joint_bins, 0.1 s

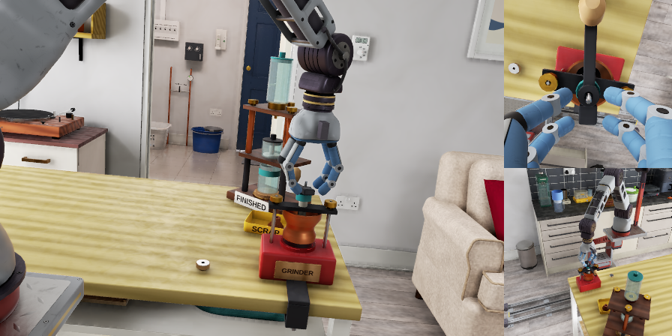R joints 49 36 93 1 51 28, 630 -452 198, 3 0 -100, 22 -98 1, 34, tips 19 -24 146, 18 26 146, -18 25 147, -18 -24 146. Torso joints 507. Base. Camera -230 -342 454, 96 0 -26, 3 -100 10

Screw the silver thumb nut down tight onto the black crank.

128 124 128 128 131 130 71 128 128 128 128 127 128 128 128 128 128 128 128 128 128 128 128
